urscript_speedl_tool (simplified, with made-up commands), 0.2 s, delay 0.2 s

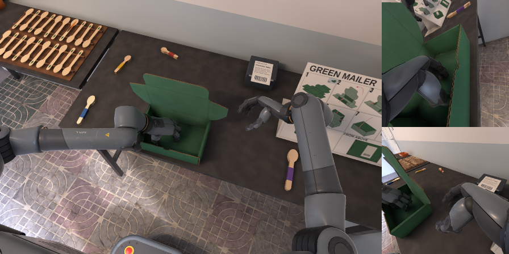R 189 727 420, -63 76 -18, -18 8 98, 50, tips 16 14 123, 27 80 124, 6 80 124, -16 80 121. L -87 860 403, 1 100 1, -96 1 -30, 49, tips 16 -13 123, 26 -79 125, 6 -79 124, -15 -79 121. Base. Camera 1659, 0 88 47, 100 0 0

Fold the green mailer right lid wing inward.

right: speedl(in_tool([0.011, 0.065, 0.010, -0.45, 0.42, 0.23]), a=5)
right: rq_move(122)
right: set_thumb([0.000, 0.000, 0.000])
right: set_index([0.000, 0.000, 0.000])
right: set_middle([0.000, 0.000, 0.000])
right: set_ring([0.000, 0.000, 0.000])
left: speedl(in_tool([0.000, 0.000, 0.000, 0.00, 0.00, 0.00]), a=5)
left: rq_move(165)
left: set_thumb([0.000, -0.006, 0.000])
left: set_index([0.000, 0.000, -0.006])
left: set_middle([0.000, 0.000, 0.000])
left: set_ring([0.000, 0.000, 0.000])
set_base([0.000, 0.000, 0.00])
